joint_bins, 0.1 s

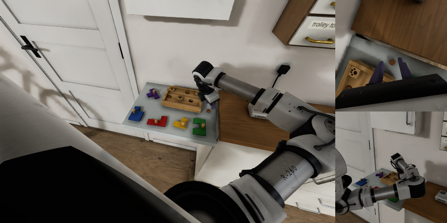R joints 36 99 -89 111 -104 97 112, 750 101 58, 33 -26 -91, -61 -79 0, 38. Torso joints 582. Camera 236 42 521, 56 36 -75, 53 -85 0

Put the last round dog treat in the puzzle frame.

129 126 125 131 123 125 129 88 128
